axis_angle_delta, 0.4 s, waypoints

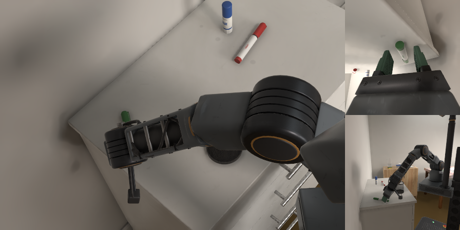R 319 537 28, 46 11 -88, -23 97 0, 50. Camera -204 352 994, 53 8 -85, -2 -99 -11

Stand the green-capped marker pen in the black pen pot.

position: 0.0 0.0 -0.7; rotation: 0.95 0.12 0.28 0.1; gripper: 3.5
